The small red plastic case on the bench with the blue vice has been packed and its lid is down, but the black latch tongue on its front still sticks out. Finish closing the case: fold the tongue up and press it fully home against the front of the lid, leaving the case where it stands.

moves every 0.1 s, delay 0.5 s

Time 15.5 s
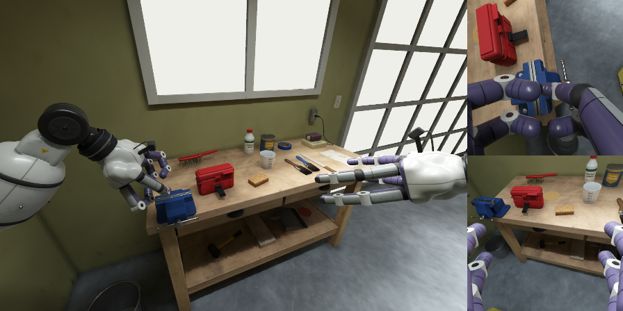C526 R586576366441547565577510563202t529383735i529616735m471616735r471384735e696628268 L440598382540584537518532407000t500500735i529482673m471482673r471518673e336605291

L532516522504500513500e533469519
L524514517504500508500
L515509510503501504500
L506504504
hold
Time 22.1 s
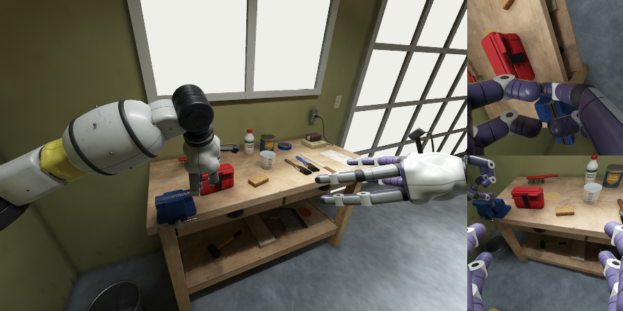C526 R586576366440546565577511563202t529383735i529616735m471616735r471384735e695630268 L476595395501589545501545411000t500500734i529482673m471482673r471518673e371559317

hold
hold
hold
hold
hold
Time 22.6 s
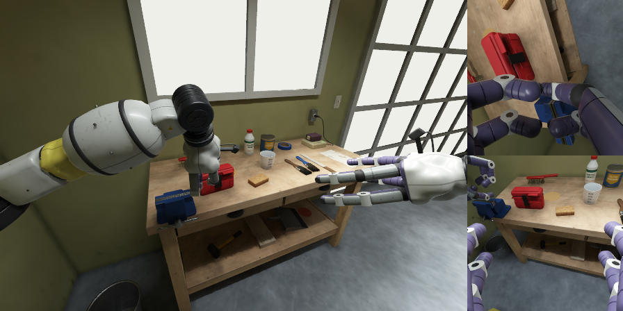C526 R586576366440546565577511563202t529383735i529616735m471616735r471384735e695630268 L476595394501589545500545411000t500500734i529482673m471482673r471518673e371559317

hold
hold
hold
hold
hold
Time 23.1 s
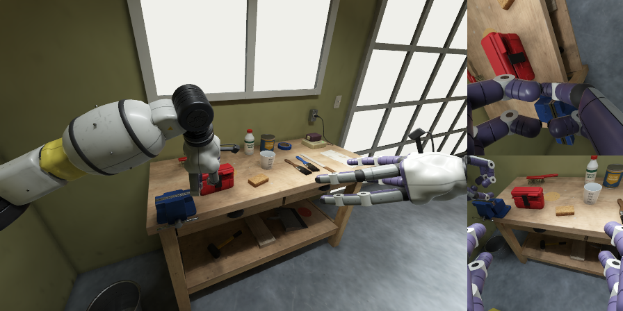C526 R586576366440546565577511563202t529383735i529616735m471616735r471384735e695630268 L476595394501589545500545411000t500500734i529482673m471482673r471518673e371559317

done
